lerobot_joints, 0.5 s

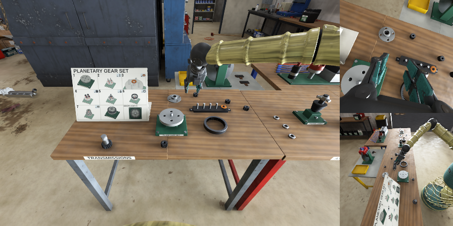R joints 119 23 65 97 91 60 62, 837 42 1047, 44 11 -89, 22 -98 -1, 49. Torso joints 590. Base. Camera 134 17 1448, 75 16 -64, 20 -98 0
{"j1.pos": 118.9, "j2.pos": 22.9, "j3.pos": 64.9, "j4.pos": 97.2, "j5.pos": 91.5, "j6.pos": 59.8, "j7.pos": 62.0, "grip.pos": 44, "t1.pos": 589.6, "forward.pos": 0.0, "left.pos": 0.0, "turn_left.pos": 0.0}

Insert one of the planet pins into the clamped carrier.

{"j1.pos": 112.9, "j2.pos": 22.5, "j3.pos": 64.5, "j4.pos": 85.7, "j5.pos": 96.2, "j6.pos": 60.5, "j7.pos": 46.9, "grip.pos": 44, "t1.pos": 590.2, "forward.pos": -0.1, "left.pos": 0.0, "turn_left.pos": 0.0}
